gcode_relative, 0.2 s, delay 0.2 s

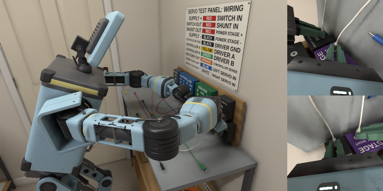R 661 -268 69, 43 20 -88, -1 98 21, 11. L 659 -182 68, 40 -65 -65, 0 71 -71, 10. Base. Camera 185 -853 594, 20 89 -41, 96 -26 -7

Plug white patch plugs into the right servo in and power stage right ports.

T1 G91 G1 X4.4 Y0.1 Z0.2 A0.0 B0.0 C0.0 S0.5
T2 G91 G1 X4.2 Y0.5 Z-0.4 A0.0 B0.0 C0.0 S0.0
